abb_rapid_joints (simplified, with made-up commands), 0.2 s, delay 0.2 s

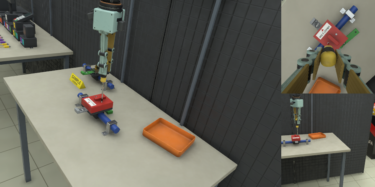R joints 32 54 52 0 74 -155, 890 -543 271, 0 0 -100, 84 54 0, 32. Torso joints 157. Base. Camera 367 -1287 651, 63 62 -47, 75 -65 16
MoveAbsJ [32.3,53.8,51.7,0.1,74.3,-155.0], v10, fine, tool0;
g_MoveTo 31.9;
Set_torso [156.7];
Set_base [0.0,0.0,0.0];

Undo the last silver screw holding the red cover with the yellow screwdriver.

MoveAbsJ [32.3,53.5,50.2,0.1,76.4,-135.4], v60, fine, tool0;
g_MoveTo 0.0;
